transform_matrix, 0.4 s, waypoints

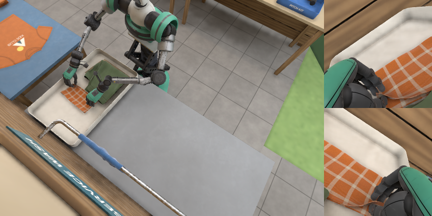R 635 -138 34, 23 14 -96, 97 6 24, 7, tips 15 35 125, 21 56 125, 4 58 125, -12 57 121, -27 59 109. L 636 61 40, 24 -18 -95, -97 5 -25, 8, tips 15 -35 125, 21 -57 125, 4 -58 125, -12 -57 121, -28 -59 109. Base. Camera 789 758 1234, -34 -23 -91, -65 75 6
right matrix: -0.094 0.969 0.227 0.635 0.988 0.062 0.145 -0.138 0.126 0.237 -0.963 0.034; gripper: 0.007; thumb: 0.015 0.035 0.125; index: 0.021 0.056 0.125; middle: 0.004 0.058 0.125; ring: -0.012 0.057 0.121; little: -0.027 0.059 0.109
left matrix: -0.097 -0.966 0.239 0.636 -0.982 0.055 -0.178 0.061 0.159 -0.253 -0.954 0.040; gripper: 0.008; thumb: 0.015 -0.035 0.125; index: 0.021 -0.057 0.125; middle: 0.004 -0.058 0.125; ring: -0.012 -0.057 0.121; little: -0.028 -0.059 0.109
base: 0.000 0.000 0.000

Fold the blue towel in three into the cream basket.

right matrix: -0.092 0.973 0.214 0.633 0.988 0.062 0.144 -0.137 0.127 0.224 -0.966 0.042; gripper: 0.017; thumb: 0.015 0.032 0.125; index: 0.021 0.062 0.125; middle: 0.004 0.062 0.125; ring: -0.012 0.063 0.121; little: -0.028 0.064 0.109
left matrix: -0.095 -0.970 0.223 0.635 -0.983 0.055 -0.177 0.060 0.160 -0.236 -0.958 0.049; gripper: 0.020; thumb: 0.015 -0.030 0.124; index: 0.021 -0.063 0.125; middle: 0.004 -0.064 0.125; ring: -0.012 -0.064 0.121; little: -0.028 -0.066 0.109
